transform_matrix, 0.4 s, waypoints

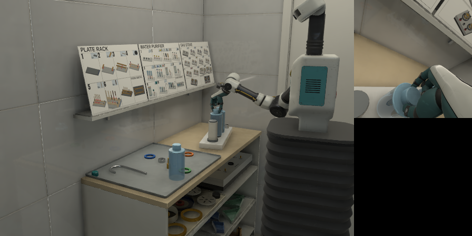R 514 -503 205, 1 0 -100, 89 -46 0, 20, tips 16 23 124, 16 72 126, 6 44 63, -10 42 56, -22 41 51. Base. Camera 16 1504 654, 34 -91 -24, -94 -35 0
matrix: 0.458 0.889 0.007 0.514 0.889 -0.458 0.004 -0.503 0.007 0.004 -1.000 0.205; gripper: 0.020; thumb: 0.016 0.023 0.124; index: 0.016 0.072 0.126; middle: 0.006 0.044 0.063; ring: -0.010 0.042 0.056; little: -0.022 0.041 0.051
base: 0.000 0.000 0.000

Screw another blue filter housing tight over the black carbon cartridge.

matrix: 0.987 0.158 0.000 0.513 0.158 -0.987 0.000 -0.504 0.000 0.000 -1.000 0.204; gripper: 0.005; thumb: 0.017 0.040 0.120; index: 0.017 0.054 0.121; middle: 0.006 0.044 0.062; ring: -0.010 0.044 0.055; little: -0.021 0.041 0.051
